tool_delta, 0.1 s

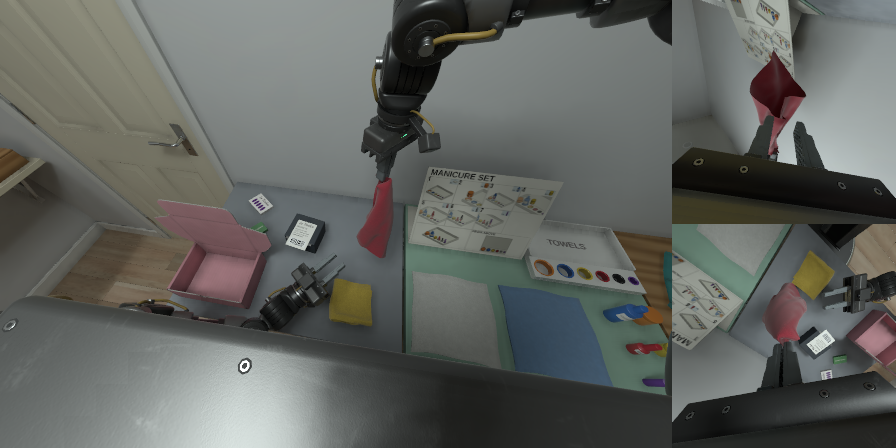R 103 345 365, 0 100 0, -76 0 -65, 2. L 2 593 268, 77 -20 61, -62 0 78, 29. Base. Head 8 56. Camera 782, 0 83 56, 100 0 0

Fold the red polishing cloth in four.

R500501497500500520498 L500500500 B500500500 E500500
